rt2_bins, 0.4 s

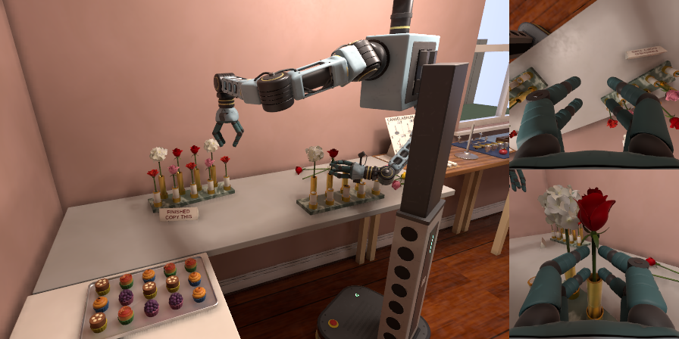R 271 -19 963, 95 32 3, 32 -95 0, 10, tips 19 -13 131, 19 13 132, -19 13 131, -19 -13 131. L 491 399 1135, 0 0 -100, 81 59 0, 35, tips 18 25 131, 19 -26 131, -19 -25 131, -19 26 131. Base. Camera -356 1134 1442, 65 -67 -35, -72 -69 -3

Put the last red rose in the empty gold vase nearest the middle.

0 95 117 131 127 127 134 181 128 124 128 128 131 127 128 131 128 128 125 128 128 128 128 128 128 128 174 128 128 128 128 128 128 128 128 128 128 128 128 128 128 128
